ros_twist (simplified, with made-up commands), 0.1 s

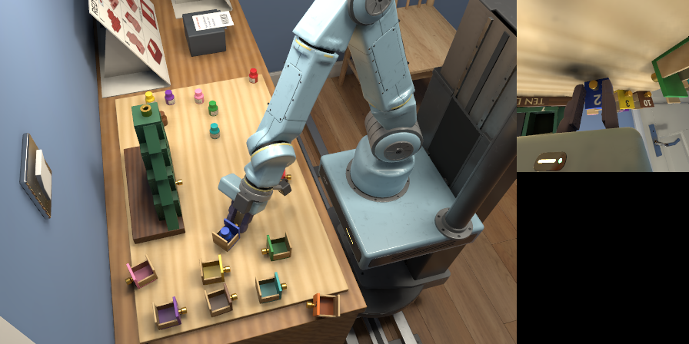R 458 126 837, 39 25 -89, -56 83 -1, 26. Camera 552 618 1678, -16 -59 -79, -97 25 0

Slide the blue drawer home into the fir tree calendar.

twist: {linear: {x: 0.014, y: -0.018, z: -0.008}, angular: {x: 0.00, y: 0.00, z: 0.00}}
gripper: {position: 0.016}
